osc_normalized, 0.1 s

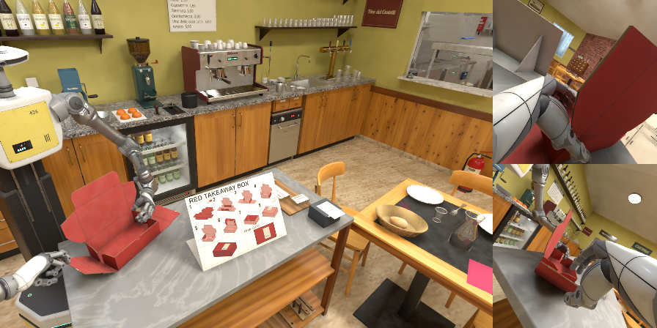R 602 -287 928, 0 58 -82, 1 82 58, 48, tips 13 18 134, 26 83 135, 7 83 135, -11 43 72. L 558 79 874, -4 -96 -28, -97 10 -22, 89, tips 8 13 131, 25 -93 136, 7 -92 135, -8 -88 131. Base. Camera 1434 -615 1723, -36 79 -49, 90 43 3

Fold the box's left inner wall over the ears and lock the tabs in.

[0.000, -0.009, -0.067, 0.000, 0.000, 0.000, 0.06, 0.000, 0.000, 0.000, 0.000, 0.000, 0.000, 0.000, 0.000, 0.000, 0.000, 0.000, 0.000, 0.000, 0.000, 0.000, 0.000, 0.000, 0.000, -0.71, 0.000, 0.000, 0.000, 0.000, 0.000, 0.000, 0.000, 0.000, 0.000, 0.000, 0.000, 0.000, 0.000, 0.000, 0.000]
